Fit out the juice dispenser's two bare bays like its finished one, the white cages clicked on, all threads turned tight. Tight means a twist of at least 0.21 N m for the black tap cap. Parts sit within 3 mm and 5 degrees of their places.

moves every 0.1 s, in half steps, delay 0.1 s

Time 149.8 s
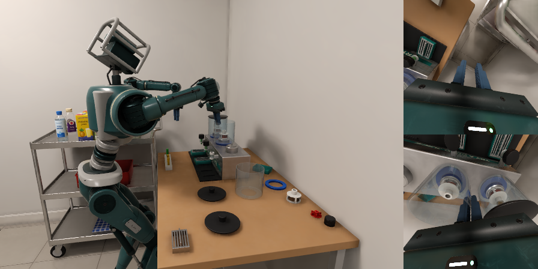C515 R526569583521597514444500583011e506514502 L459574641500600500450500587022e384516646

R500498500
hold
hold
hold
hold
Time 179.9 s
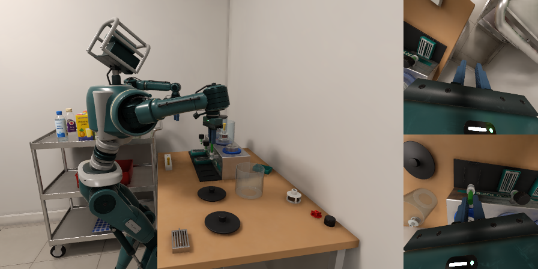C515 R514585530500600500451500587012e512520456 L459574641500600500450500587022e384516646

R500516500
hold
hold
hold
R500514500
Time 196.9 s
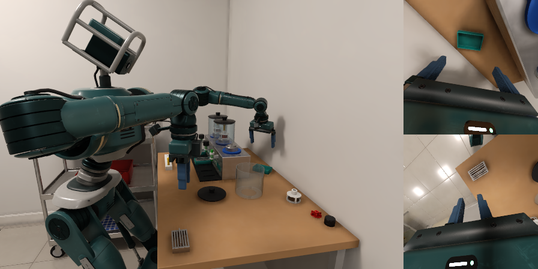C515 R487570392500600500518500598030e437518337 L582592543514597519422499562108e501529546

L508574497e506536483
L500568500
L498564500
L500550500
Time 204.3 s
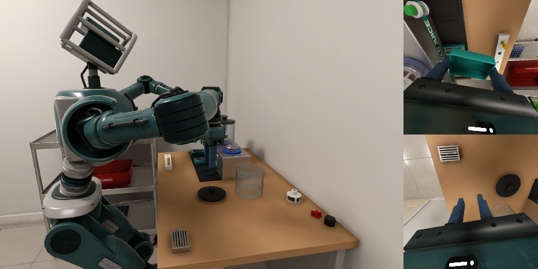C515 R507570433500600500463500593030e497518361 L478581555502597525400500507089e410513579

B494488576
B494488573
B494489568
B494489563
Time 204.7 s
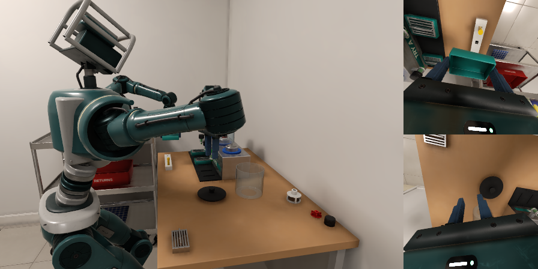C515 R508570452500600500443500582030e515518380 L452581564496597525401500483089e381513572

B495490557
B496492550
B496493542
B497495534
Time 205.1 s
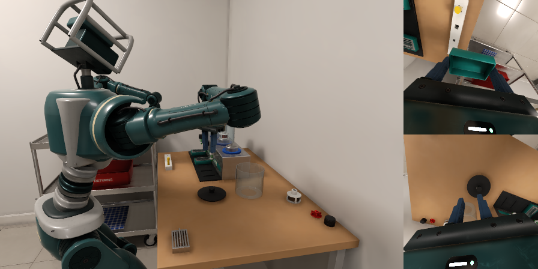C515 R506570467500600500429500570030e524518394 L430581567492597524406500466089e362513563

B498496525
B499497516
hold
hold
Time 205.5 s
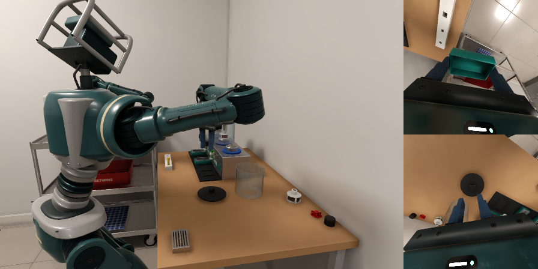C515 R505570471500600500425500566030e527518400 L424581567490597523408500461089e356513560

hold
hold
L511496493
L526496483
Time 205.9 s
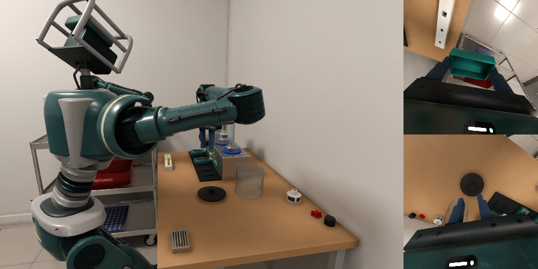C515 R505570471500600500425500566030e527518400 L424581566490597523408500461089e357512560

L545510470500498500500
L558524461500494500500
L569534453500492500500
L573538451500494500500e594506493
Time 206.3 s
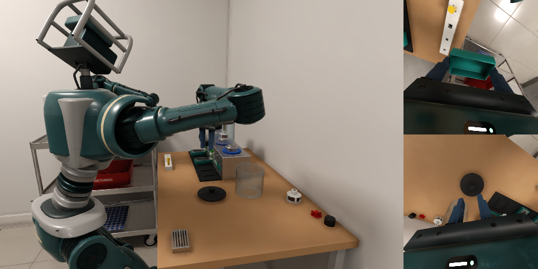C515 R505570471500600500425500566030e527518400 L437586558489597523410500457089e373513560

L575540451500494498500e595510486
L575540451500494498500e593518483
L575542451500494500500e590524479
L577542450500494500500e587528473
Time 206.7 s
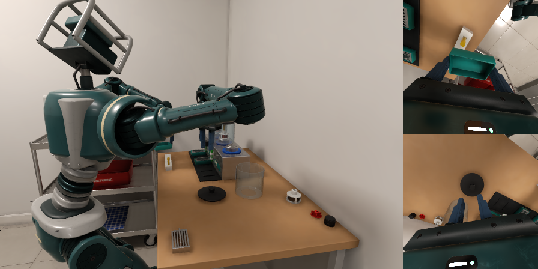C515 R505570471500600500425500566030e527518400 L452594548488597522412500453089e394517556

L575542451500492498500e585532468
L571544453500492498500e576534465
L558548461500494498500
L545556470
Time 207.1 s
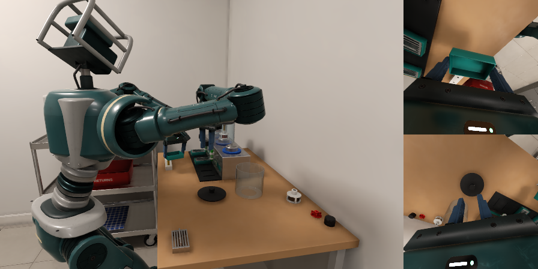C515 R505570471500600500425500566030e527518400 L468603538487597521414500448089e411524549

L526562483500498500500
L513564490
L506550497
L500534500
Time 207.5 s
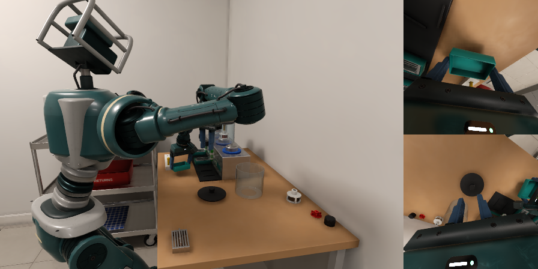C515 R505570471500600500425500566030e527518400 L473617534486597521415499447089e417534545

L500516500
L500506498
L500500500
hold
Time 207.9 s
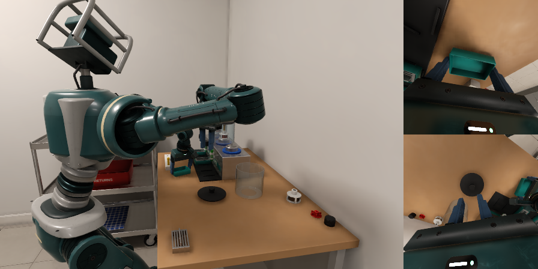C515 R505570471500600500425500566030e527518400 L473620534487597521415500447089e417535545

hold
L500502500
L500506500e502500500
L500510500e504498498
L500508500
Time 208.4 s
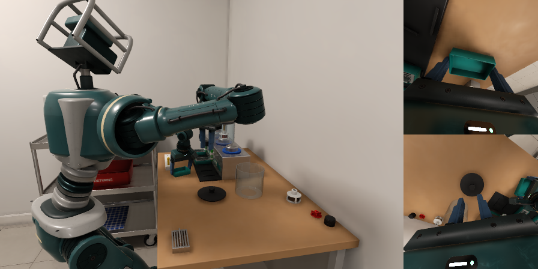C515 R505570471500600500425500566030e527518400 L473621534487597521415500447089e417535545

L500500500
hold
hold
hold
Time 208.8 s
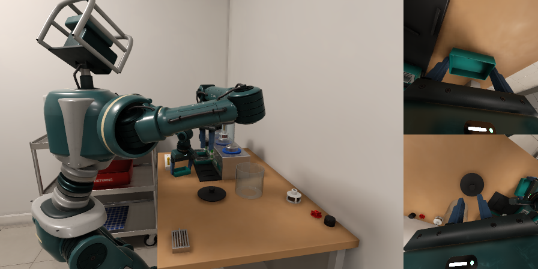C515 R505570471500600500425500566030e527518400 L473621534487597521415500447089e417535545

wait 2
L498500500500500500519
hold
L500500500
hold
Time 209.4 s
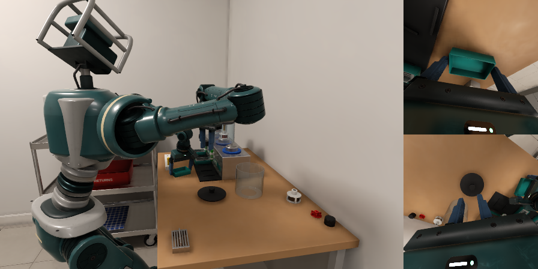C515 R505570471500600500425500566030e527518400 L473621534487597521415500447108e417535545

hold
hold
L500480500
L500460500500502500468
L500458502500518500500
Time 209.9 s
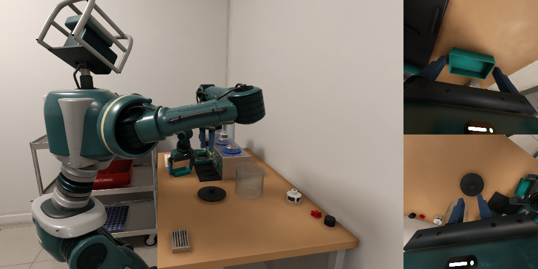C515 R505570471500600500425500566030e527518400 L473618534487597521415500447108e416532545

L502466502502538500500
L502476502504552502500
L500482502504560502500
L498486500502562500500
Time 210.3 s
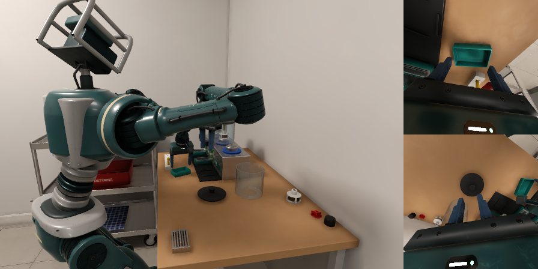C515 R505570471500600500425500566030e527518400 L473611534493596526403500476076e414528547

L498488500502562500500e477476513
L498490498504564500500e479476511
L496490498504564500500e474484515
L494490499502562498500e468484518
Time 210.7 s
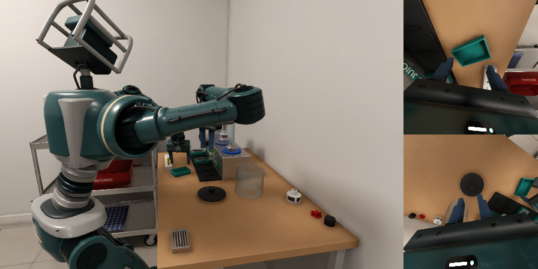C515 R505570471500600500425500566030e527518400 L473609534507595529403500525076e408523550

L496490498502560498500
L496492497504552498500
L496494497502544498500
L498498496502538498500
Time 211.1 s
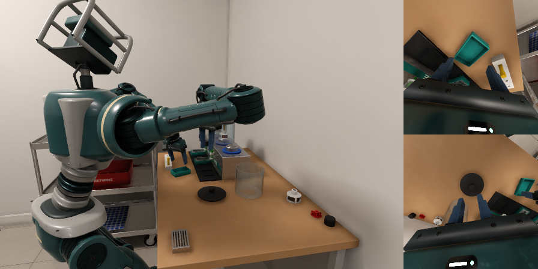C515 R505570471500600500425500566030e527518400 L472606534521595525422500563076e402521554

L500504498502532498500
L500512498500532500500
L500518496500534500500e491504505
L500524498500522498500
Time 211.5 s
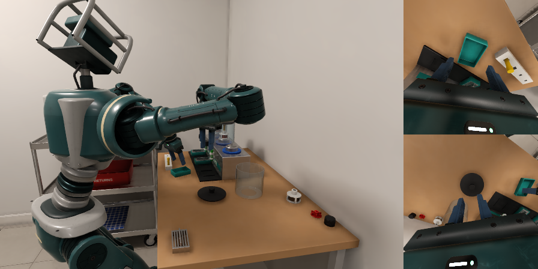C515 R505570471500600500425500566030e527518400 L472609533528594519444500583076e399522555

L500528500
L500518500
L500506500
hold
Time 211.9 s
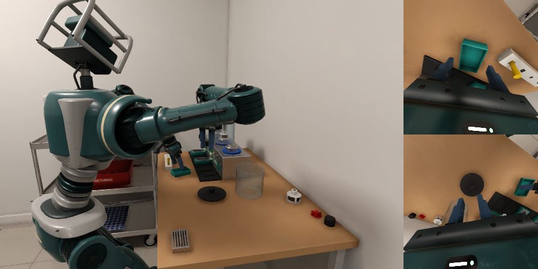C515 R505570471500600500425500566030e527518400 L472613533529594518447500585076e399524556

hold
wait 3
L500518500
L502536500
L502538500500502500500
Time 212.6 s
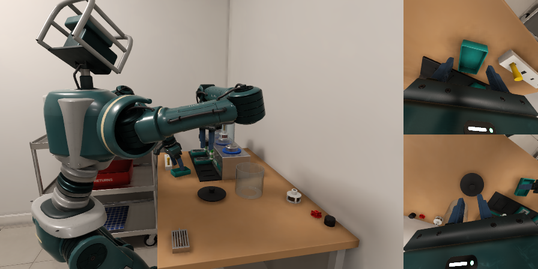C515 R505570471500600500425500566030e527518400 L472616533529594518447500585076e400527556

L500530500
L500518500
hold
hold
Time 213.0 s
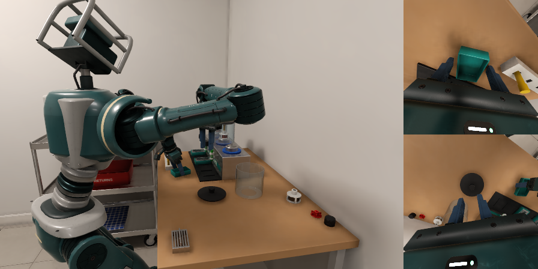C515 R505570471500600500425500566030e527518400 L472621533529594518448500585076e401530556

L500500500500500500477
hold
hold
hold
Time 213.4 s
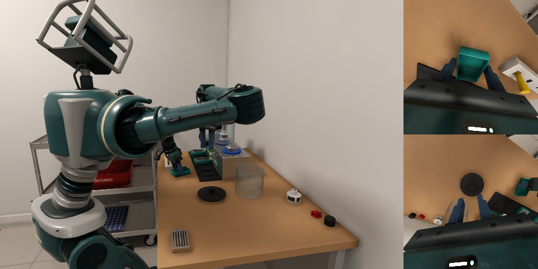C515 R505570471500600500425500566030e527518400 L472621533529594518448500585058e401530556

hold
hold
L500500500500500500495
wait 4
L502484500e502482498
L508468497502504500500
L525468493502514500500
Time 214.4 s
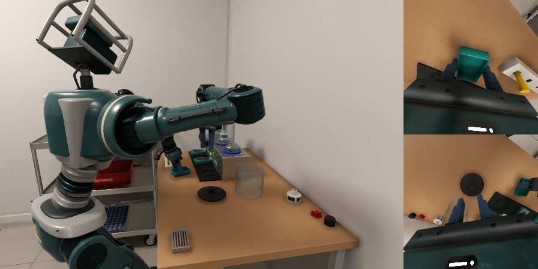C515 R505570471500600500425500566030e527518400 L473618533529594518448500585057e401527555

L547480488500524500500
L572486481500534500500
L586490476500540498500
L582494480500536498500
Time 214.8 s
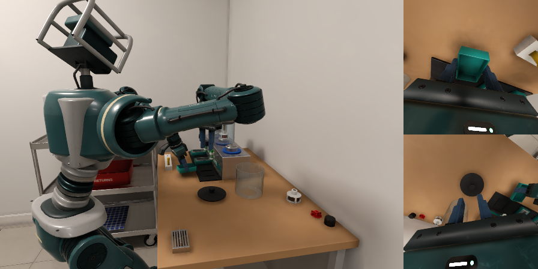C515 R505570471500600500425500566030e527518400 L485614530532594511467500594057e409528551

L573502489500528498500
L564506500e541522471
L559508507
L547508508502502500500
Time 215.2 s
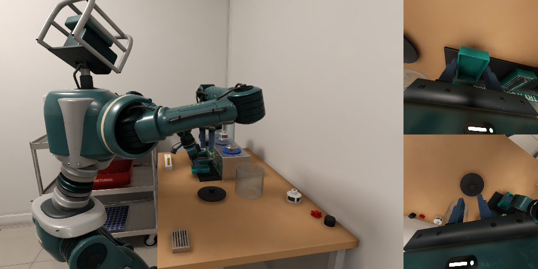C515 R505570471500600500425500566030e527518400 L500614528534594506483500599057e417533545

L533506506
L519502504
hold
hold
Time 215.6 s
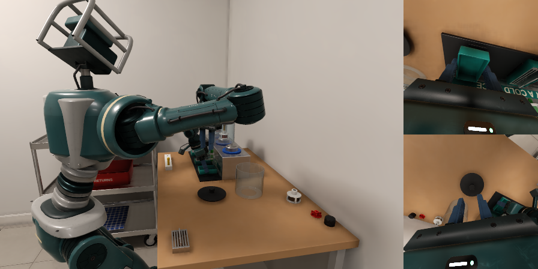C515 R505570471500600500425500566030e527518400 L507616529534594506484500599057e420536542

hold
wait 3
L500504504500498500500
L499510510500496500500
L499514508
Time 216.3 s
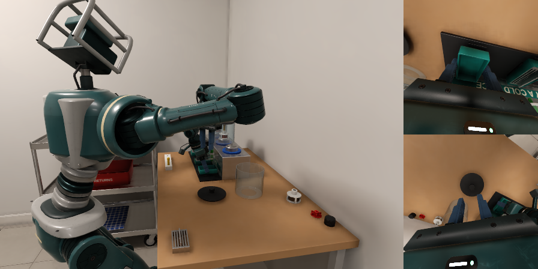C515 R505570471500600500425500566030e527518400 L507616530534594506483500598057e420537542

L500512504
hold
L500506500
hold
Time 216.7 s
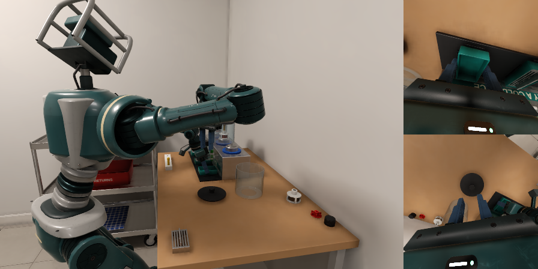C515 R505570471500600500425500566030e527518400 L506618531533594507482499598057e421537542

hold
L500502498
L502498498
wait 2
L500504498
L500506498
